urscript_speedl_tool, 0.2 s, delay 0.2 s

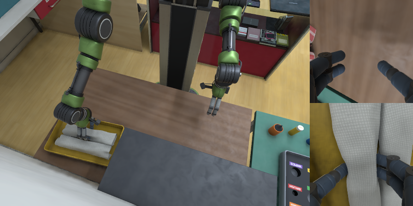R -350 871 314, -7 96 -27, -23 -28 -93, 36, tips 0 -27 145, 12 27 147, -12 27 147. L 255 804 407, -13 90 -42, 27 44 86, 49, tips 0 34 145, 12 -33 146, -12 -33 147. Base. Camera 902, -2 88 48, 100 2 0

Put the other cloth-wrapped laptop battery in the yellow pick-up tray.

speedl(in_tool([0.000, 0.000, 0.000, 0.00, 0.00, 0.00]), a=5) # right
rq_move(211) # right
set_thumb([0.000, 0.000, 0.000]) # right
set_index([0.000, 0.000, 0.000]) # right
set_middle([0.000, 0.000, 0.000]) # right
speedl(in_tool([0.000, 0.000, 0.000, 0.00, 0.00, 0.00]), a=5) # left
rq_move(154) # left
set_thumb([0.000, 0.000, 0.000]) # left
set_index([0.000, 0.000, 0.000]) # left
set_middle([0.000, 0.000, 0.000]) # left
set_base([0.000, 0.000, 0.00])
